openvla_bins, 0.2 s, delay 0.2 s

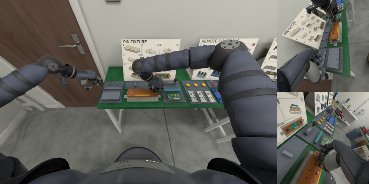R 109 -15 608, 0 61 79, 100 -1 0, 18, tips 16 27 124, 24 60 125, 6 59 125, -10 43 56, -22 41 51. L -262 -29 560, 0 61 79, -81 46 -35, 11, tips 18 -28 106, 17 -66 108, 7 -43 74, -10 -40 66, -21 -39 59. Base. Head 0 52. Camera 1348, 0 -62 -79

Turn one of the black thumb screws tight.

128 128 128 128 128 128 68 128 126 128 128 131 128 128 130 128 128 128 128 128 128 128 128 128 128 128 128 128 31 128 128 128 128 128 128 128 128 128 128 128 128 128 128 128 128 128 128 128 128
